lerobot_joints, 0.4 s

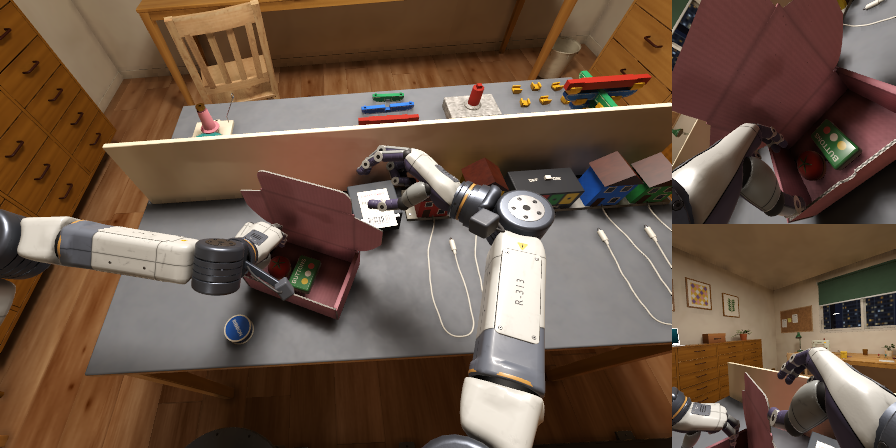R joints 112 43 -121 45 17 74 133, 672 -266 293, -12 85 -52, 70 44 56, 42, tips 15 18 124, 24 75 126, 6 75 125, -10 40 66, -22 39 60. L joints 107 3 -100 86 67 -85 74, 580 -67 96, 4 22 -97, -99 11 -2, 74, tips 15 -2 125, 23 -91 125, 6 -91 126, -10 -41 66, -21 -39 59. Torso joints 528. Base. Camera 335 -335 696, 51 21 -83, 30 -95 -5
{"right_j1.pos": 112.1, "right_j2.pos": 43.5, "right_j3.pos": -121.3, "right_j4.pos": 45.0, "right_j5.pos": 17.4, "right_j6.pos": 73.7, "right_j7.pos": 132.6, "right_grip.pos": 44, "right_thumb_x.pos": 15.1, "right_thumb_y.pos": 18.2, "right_thumb_z.pos": 124.3, "right_index_x.pos": 23.6, "right_index_y.pos": 75.2, "right_index_z.pos": 125.5, "right_middle_x.pos": 6.0, "right_middle_y.pos": 75.4, "right_middle_z.pos": 125.3, "right_ring_x.pos": -9.7, "right_ring_y.pos": 40.4, "right_ring_z.pos": 66.1, "right_little_x.pos": -21.7, "right_little_y.pos": 38.9, "right_little_z.pos": 60.0, "left_j1.pos": 106.6, "left_j2.pos": 3.4, "left_j3.pos": -99.7, "left_j4.pos": 86.3, "left_j5.pos": 67.2, "left_j6.pos": -84.8, "left_j7.pos": 74.3, "left_grip.pos": 77, "left_thumb_x.pos": 14.8, "left_thumb_y.pos": -2.5, "left_thumb_z.pos": 124.6, "left_index_x.pos": 23.4, "left_index_y.pos": -91.3, "left_index_z.pos": 125.5, "left_middle_x.pos": 6.1, "left_middle_y.pos": -91.3, "left_middle_z.pos": 125.6, "left_ring_x.pos": -10.3, "left_ring_y.pos": -40.8, "left_ring_z.pos": 65.7, "left_little_x.pos": -21.2, "left_little_y.pos": -39.3, "left_little_z.pos": 59.5, "t1.pos": 527.7, "forward.pos": 0.0, "left.pos": 0.0, "turn_left.pos": 0.0}

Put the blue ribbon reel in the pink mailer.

{"right_j1.pos": 112.2, "right_j2.pos": 43.4, "right_j3.pos": -121.3, "right_j4.pos": 44.9, "right_j5.pos": 17.4, "right_j6.pos": 73.7, "right_j7.pos": 132.6, "right_grip.pos": 44, "right_thumb_x.pos": 15.2, "right_thumb_y.pos": 18.0, "right_thumb_z.pos": 124.3, "right_index_x.pos": 23.8, "right_index_y.pos": 75.9, "right_index_z.pos": 125.7, "right_middle_x.pos": 6.0, "right_middle_y.pos": 74.9, "right_middle_z.pos": 125.4, "right_ring_x.pos": -9.7, "right_ring_y.pos": 40.4, "right_ring_z.pos": 65.4, "right_little_x.pos": -21.5, "right_little_y.pos": 38.9, "right_little_z.pos": 60.1, "left_j1.pos": 109.5, "left_j2.pos": 10.6, "left_j3.pos": -95.4, "left_j4.pos": 107.6, "left_j5.pos": 69.6, "left_j6.pos": -89.0, "left_j7.pos": 87.1, "left_grip.pos": 77, "left_thumb_x.pos": 14.8, "left_thumb_y.pos": -2.3, "left_thumb_z.pos": 124.6, "left_index_x.pos": 23.4, "left_index_y.pos": -91.5, "left_index_z.pos": 125.5, "left_middle_x.pos": 6.1, "left_middle_y.pos": -91.5, "left_middle_z.pos": 125.6, "left_ring_x.pos": -10.3, "left_ring_y.pos": -39.8, "left_ring_z.pos": 65.7, "left_little_x.pos": -21.0, "left_little_y.pos": -39.4, "left_little_z.pos": 59.1, "t1.pos": 527.1, "forward.pos": 0.0, "left.pos": 0.0, "turn_left.pos": 0.0}
